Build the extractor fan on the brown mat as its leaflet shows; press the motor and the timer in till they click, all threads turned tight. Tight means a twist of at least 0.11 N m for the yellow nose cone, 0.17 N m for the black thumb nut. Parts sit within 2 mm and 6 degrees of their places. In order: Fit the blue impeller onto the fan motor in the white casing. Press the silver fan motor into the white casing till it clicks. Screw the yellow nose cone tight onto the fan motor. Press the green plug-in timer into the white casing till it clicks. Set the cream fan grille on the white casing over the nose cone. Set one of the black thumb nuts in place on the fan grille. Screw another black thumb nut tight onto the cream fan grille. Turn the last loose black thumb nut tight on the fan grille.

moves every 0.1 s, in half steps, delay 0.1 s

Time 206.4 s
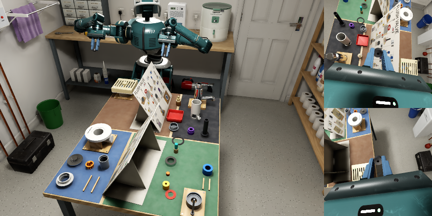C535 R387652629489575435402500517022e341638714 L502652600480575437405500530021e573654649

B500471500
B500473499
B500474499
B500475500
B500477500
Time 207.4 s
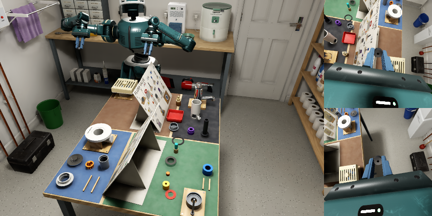C535 R360652636489575435402500518022e316638721 L476652607480575437405500530021e547654655

B500487500
B500489500
B500490500
B500492500
B500494500
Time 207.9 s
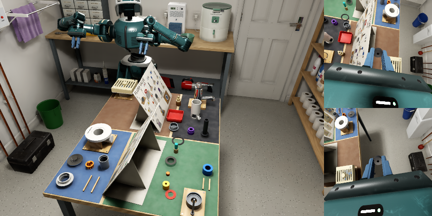C535 R354652637489575435402500518022e310638722 L470652608480575437405500530021e541654656

B500495500
hold
hold
hold
hold
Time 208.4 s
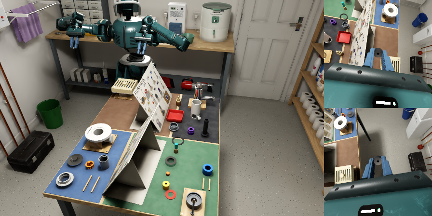C535 R352652638489575435402500518022e309638722 L468652609480575437405500530021e540654656

hold
hold
hold
hold
hold
R505504497503492505500
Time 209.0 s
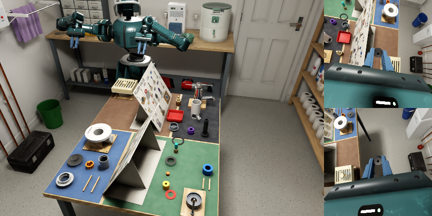C535 R352652638489575435402500518022e309638722 L468652609480575437405500530021e540654656

R513510494502482513500
R525520489505470523500
R536526486509456532500
R545534483510442541500
R551540478510432547500
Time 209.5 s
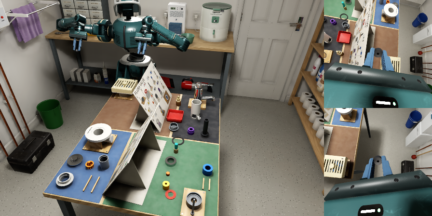C535 R360658634492577436405475482022e311638717 L468652609480575437405500530021e540654656

R553540477510430549500e516496463
R553540477508428549500e520492462
R553540477505428550500
R553540479506428548500
R555542478504426547500
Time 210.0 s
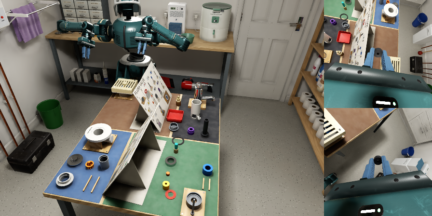C535 R375670628497578438458443429022e317637706 L468652609480575437405500530021e540654656

R553540477499426548500
R553540477497428547500
R553538477497428547500e528496465
R553540477499428548500e531496464
R553538479500428546500e532496464
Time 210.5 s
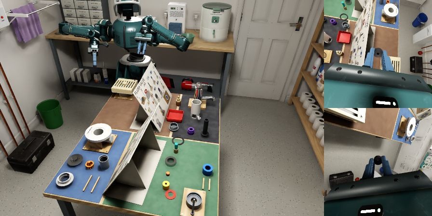C535 R391681622504578438540441429022e324638695 L468652609480575437405500530021e540654656

R550540482507432544500
R547538485514434542500
R543536489523436539500
R541536490528438538500
R540534492531436535500
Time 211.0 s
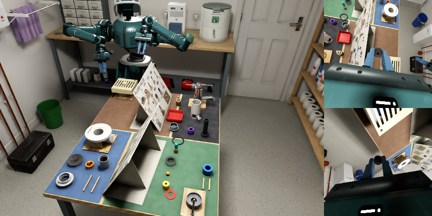C535 R403692618506589455591477467022e338637683 L468652609480575437405500530021e540654656

R540532492535436530500
R538532491534434524500
R538534493534434519500
R535536494531438514500
R532536493526446510500
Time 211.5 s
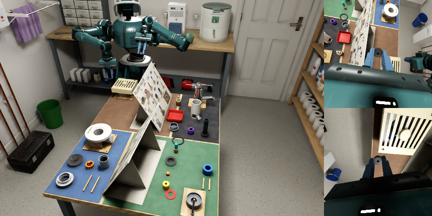C535 R414701616502599489597501524022e357643672 L468652609480575437405500530021e540654656

R521536494519460506500
R513534498512474502500
R506526500506488500500
R501518498
hold
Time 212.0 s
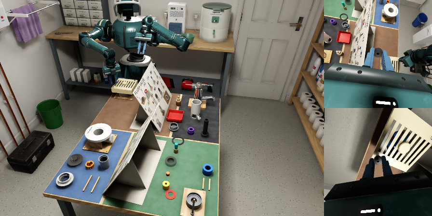C535 R417709615500600500590500544022e365649669 L468652609480575437405500530021e540654656

R500502500
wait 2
R500500500
R500504500499498502500
R500508500497498503500
R502510501
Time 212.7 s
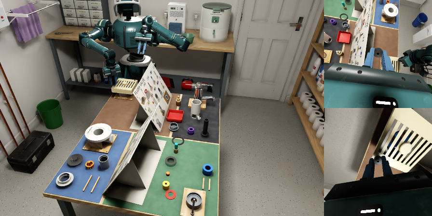C535 R417711615499600499590501544022e365649669 L468652609480575437405500530021e540654656

R500510500
R500510500
R500510500
R500510500
R500510500
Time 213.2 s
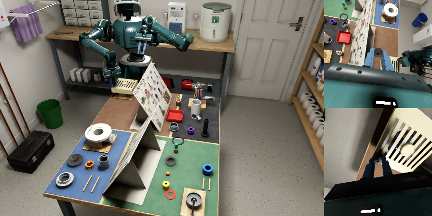C535 R417713615499600498590502544022e365650669 L468652609480575437405500530021e540654656

R500512500
R500512500
R498514499
R500500500
hold
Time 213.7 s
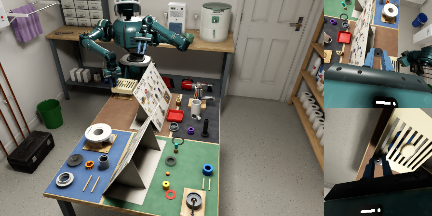C535 R418714615499600498590502544022e366651669 L468652609480575437405500530021e540654656

hold
hold
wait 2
R500502500500548500504
R500502500500596500500
R500502500500610500500
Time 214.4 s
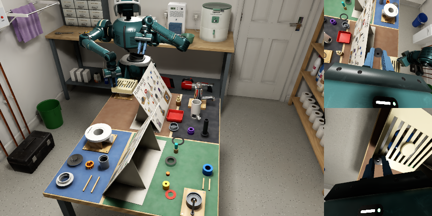C535 R418714615499600499598501520022e366650669 L468652609480575437405500530021e540654656

R500502500498610499500
R501502498498612499500
R501502498498610499500
R501502498498612499500
R501502498498612499500
